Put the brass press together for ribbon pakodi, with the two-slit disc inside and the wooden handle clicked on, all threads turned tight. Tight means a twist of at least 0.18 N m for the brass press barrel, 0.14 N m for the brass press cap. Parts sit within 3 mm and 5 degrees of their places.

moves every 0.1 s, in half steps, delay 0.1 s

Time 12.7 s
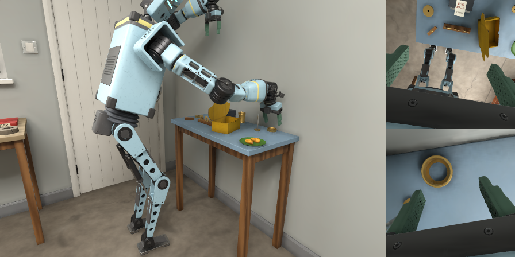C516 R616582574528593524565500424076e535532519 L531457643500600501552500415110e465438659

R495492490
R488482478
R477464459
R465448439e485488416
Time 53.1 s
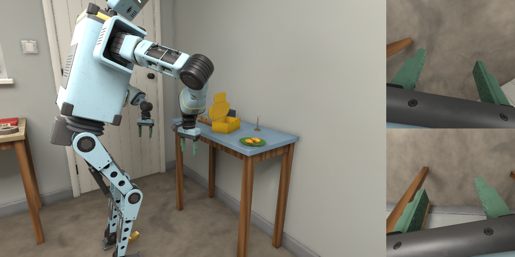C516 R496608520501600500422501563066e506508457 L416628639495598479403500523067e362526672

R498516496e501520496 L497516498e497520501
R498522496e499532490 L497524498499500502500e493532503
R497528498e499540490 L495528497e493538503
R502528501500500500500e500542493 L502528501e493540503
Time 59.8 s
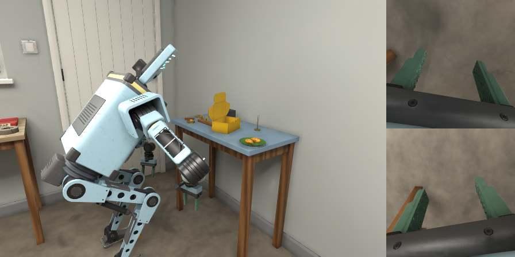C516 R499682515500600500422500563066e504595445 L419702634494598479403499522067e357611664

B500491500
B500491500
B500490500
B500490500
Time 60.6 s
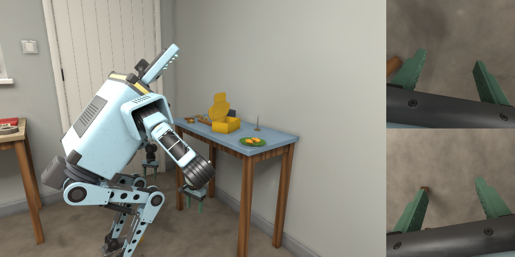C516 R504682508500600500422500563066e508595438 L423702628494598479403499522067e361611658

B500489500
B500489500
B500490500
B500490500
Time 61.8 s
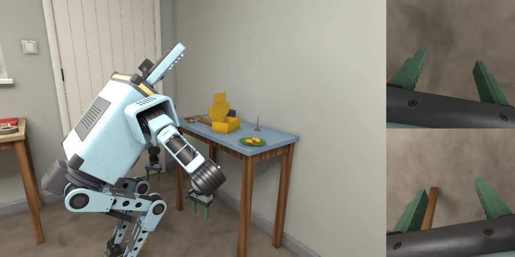C516 R511682497500600500422500563066e516595427 L431703616494598479403499523067e369611646

B500493500
B500494501
B500494500
B500495500
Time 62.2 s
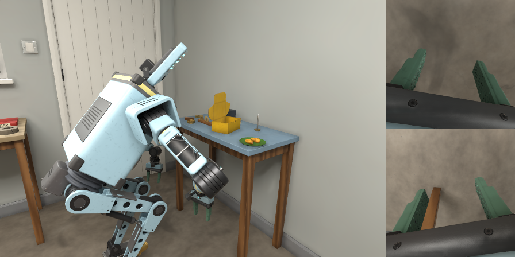C516 R513682495500600500422500563066e518595425 L432703614494598479403499523067e370611644

B500496500
B500496500
hold
B500498500
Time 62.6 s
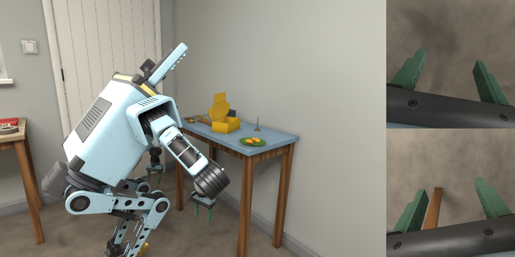C516 R514682493500600500422500563066e519595423 L434702612494598479403499523067e372611642

hold
hold
B500499500
hold
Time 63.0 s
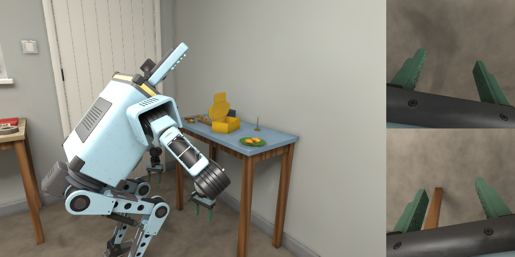C516 R514682493500600500422500563066e519595422 L434703612494598479403499523067e372611642

B500498500
B500496500
B500495500
B500494500
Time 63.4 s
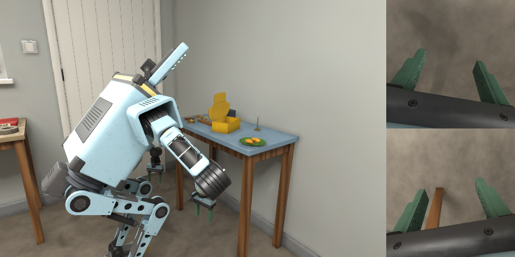C516 R515682491500600500422500563066e520595421 L435702611494598479403499523067e373611640

B500494500
B500493500
B500492500
B500491500
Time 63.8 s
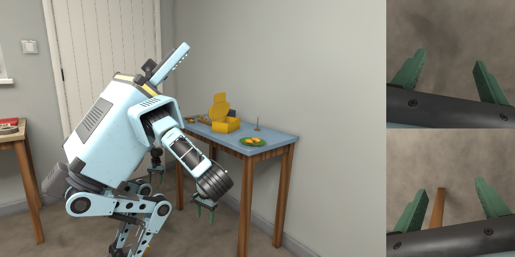C516 R517682489500600500422500563066e522595419 L436703608494598479403499523067e375611638

B500491500
B500491500
B500490500
B500490500
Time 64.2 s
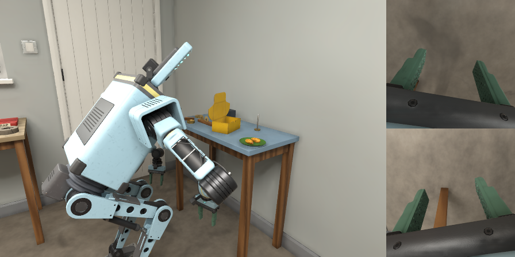C516 R519682485500600500422500563066e524595415 L439703605494598479403499523067e377611634

B500490500
B500490500
B500489500
B500489500
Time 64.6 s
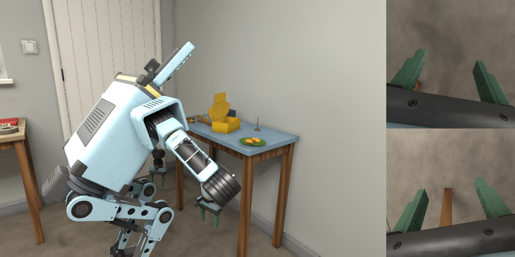C516 R522682482500600500422500563066e527595411 L441703601494598479403499523067e380611631

B500490500
B500491500
B500491500
B500491500
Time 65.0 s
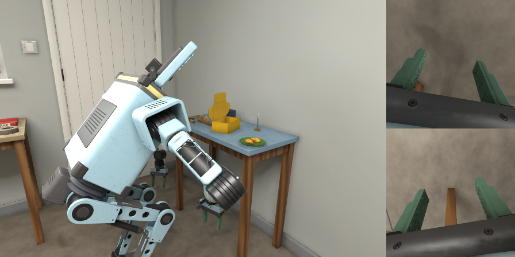C516 R524682478500600500422500563066e529595408 L444703597494598479403499523067e382611627

B500492500
B500493500
B500494500
B500494499
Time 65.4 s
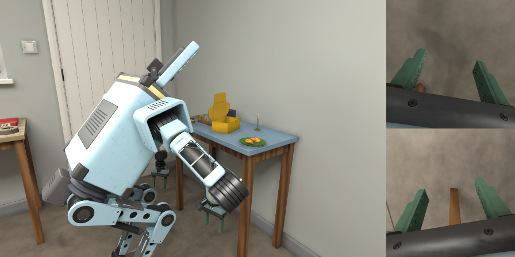C516 R526682476500600500422500563066e531595406 L445703595494598479403499523067e383611625

B500495499
B500496500
B500497501
hold
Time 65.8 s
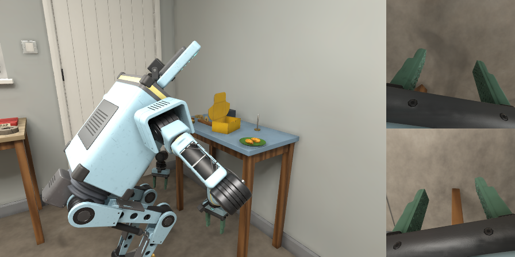C516 R527682474500600500422500563066e532595403 L447702593494598479403499523067e385611623

hold
hold
R500496500 L500496500
R502486501e495490497 L502486501e498488496
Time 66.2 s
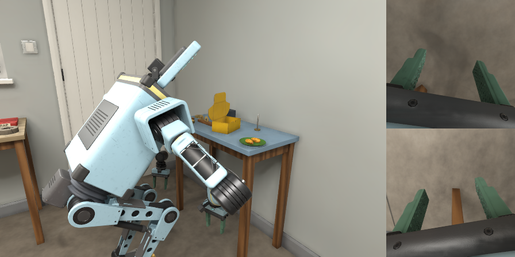C516 R527682474500600500422500563066e532595403 L447702593494598479403499523067e385611623

R502472501e491476496 L503472502e497476491
R500460500e491464496 L502460501501500498500e495464490
R500450500501500498500e492458495 L500450500e493458493
R502452501e492460495 L500450500e494458494
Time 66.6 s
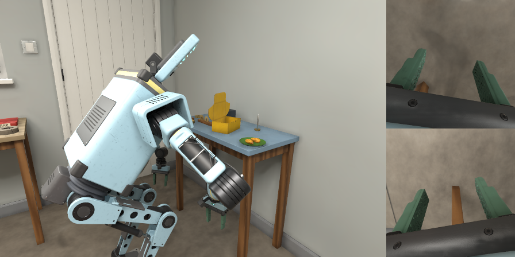C516 R527675474500600500422500563066e531590403 L447695593495598480403500523067e384606622

R500458500e492464497 L500458500e497462493
R500462500e493466500 L500464500e500464493
R500460500e494464498 L500462500e499462494
R500462500e494464498 L500462500e499464494
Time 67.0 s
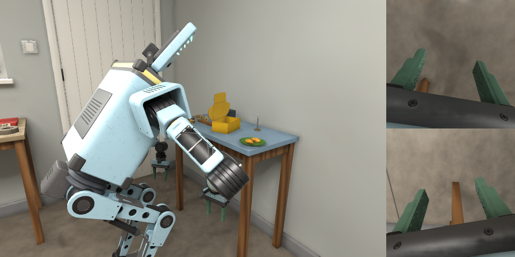C516 R528664474500600501422500563066e528579402 L447684594495598480403500522067e383595620

R500466500e494466501 L498464499e498466492
R500464500e494466501 L498464499e497464493
R498460499499500502500e494464498 L500460500e499464494
R498464499e494466498 L498464499499500502500e500466493
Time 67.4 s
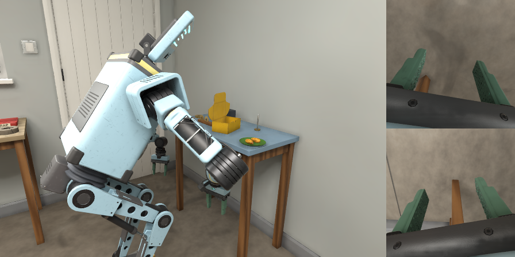C516 R527655474500600500422500563066e527571402 L447675593495598480403500523067e382587619

R498478499e493474500 L498478499e501472491
R498492499 L498492499e500488493
R498498499
hold
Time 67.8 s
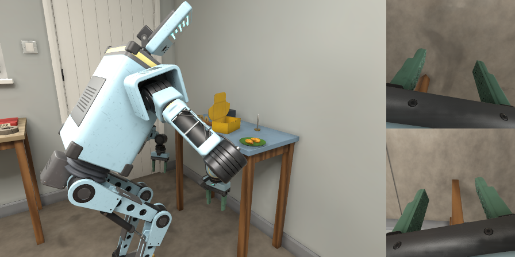C516 R527653474500600500422500563066e526568402 L447673593494598479403499523067e382584617

L500498500
hold
hold
B499502500
B497506500
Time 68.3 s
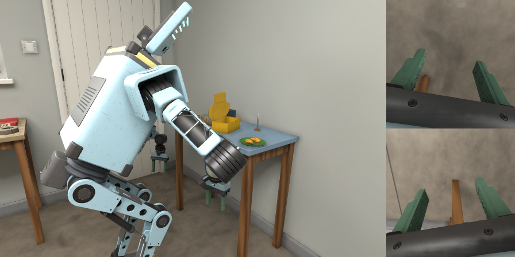C516 R527652474500600500422500563066e526568402 L446673593494598479403499523067e382584617

B495511500
B492516500
B490521500
B489524500
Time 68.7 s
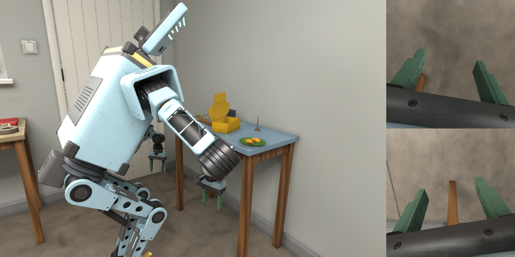C516 R521652477500600500422500563066e520568406 L440673597494598479403499523067e375584621

B487527500
B486530500
B485533500
B484535500
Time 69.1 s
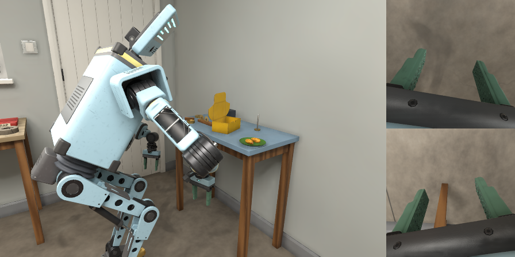C516 R508652485500600500422500563066e507568413 L428673604494598479403499523067e363584629

B483536500
R500500500 B482536500
B483536500
B483536500
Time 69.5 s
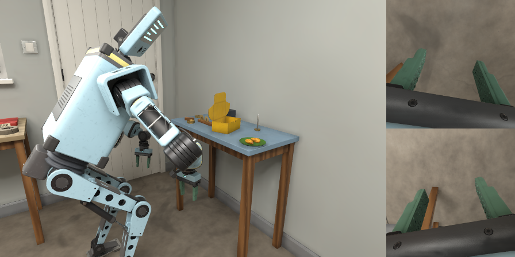C516 R493652494500600500422500563066e492568422 L412673613494598479403499523067e348584638

B484535499
B484533499
B485530500
B487528500
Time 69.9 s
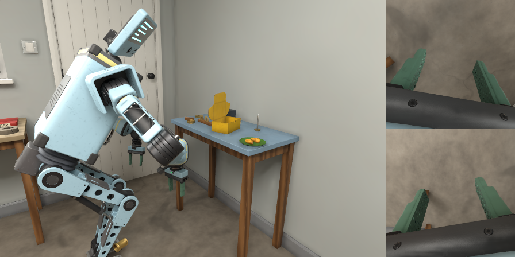C516 R478652502500600500422500563066e477568430 L398673622494598479403499523067e333584646

B489525500
B490521500
B492517500
B494513500
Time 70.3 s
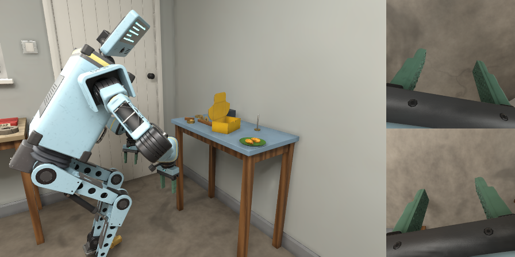C516 R470652507500600500422500563066e470568435 L390673627494598479403499523067e326584651

B496508500
B498504500
hold
hold
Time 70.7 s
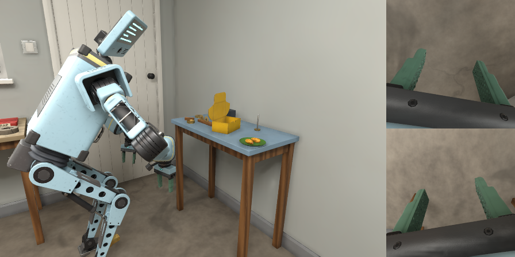C516 R467652509500600500423500563066e466568437 L387673629494598479403499523067e322584653

hold
hold
R505488503500506500500 L488498500
R511470509500512500496 L475496498
R522446517500522500500 L453494498
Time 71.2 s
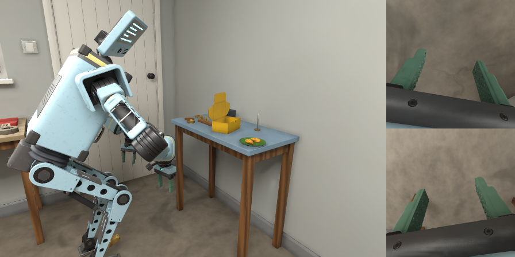C516 R468650509500600500425500566066e467567437 L385672628494598479403499523067e320582653

R532424523500534500495 L433490497
R538408530500542500500 L414488497
R539402532500544500496 L406486494
R539400532500548500500 L411486494
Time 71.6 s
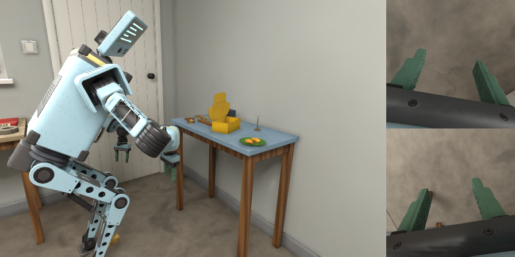C516 R475633515500600500444500583054e471563439 L369670628494598479403499523067e308572656

R539398532500550500495 L424488496
R538398534500552500500 L446492498
R538398534500554500495 L468496498
R536400533500556500500 L486498500
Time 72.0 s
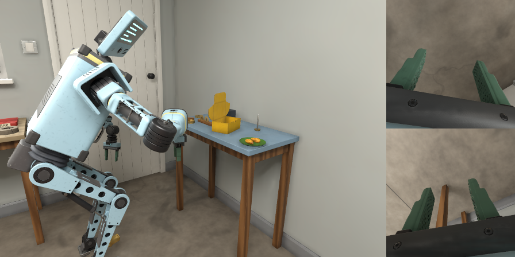C516 R483613520500600500475500597049e475561443 L355668628494598479403499523067e302564657

R536398533500558500494e538470544
R535398535500562500500e547442542
R535398535500564500494e545428541
R530406531500564500500e536426536
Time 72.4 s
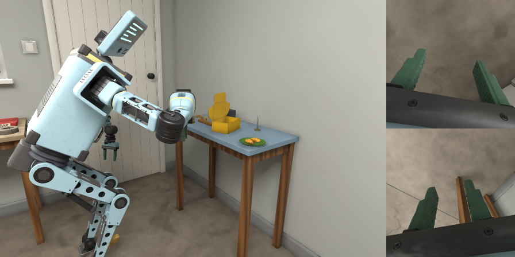C516 R491590527500600500520500598038e483554452 L353668628494598479403499523067e302563658

R525416528500560500500e528430530
R517440521500544500500e518450524
R510464514500528500500e510466511
R506486506
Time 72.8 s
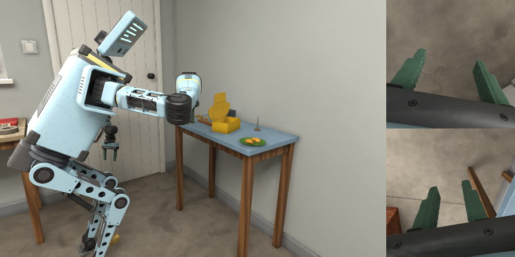C516 R496572533500600500560500580032e490538460 L353668628494598479403499523067e302563658

R502496501501504498500
R500500500
hold
hold
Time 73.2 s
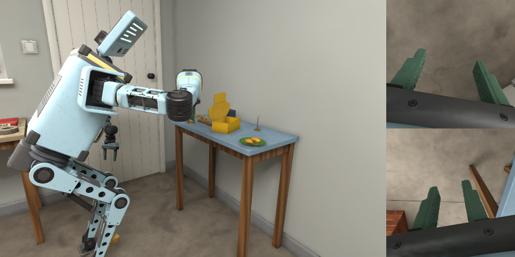C516 R497570534501600500563500577032e490538460 L353668628494598479403499523067e302563658

hold
B502499500
B503499500
B504499500
B505498500
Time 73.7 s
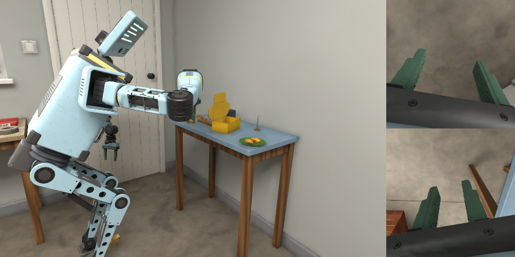C516 R498570534501600500563499577032e492538460 L355668628494598479403499523067e303563658

B506498500
B507497500
B508497500
B508497500
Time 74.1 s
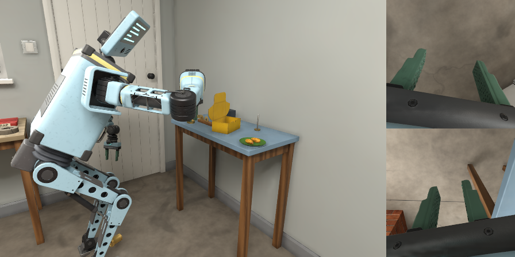C516 R501570535501600500563499577032e495538461 L358668629494598479403499523067e306563659

B509497500
B509497500
B510497500
B510496500
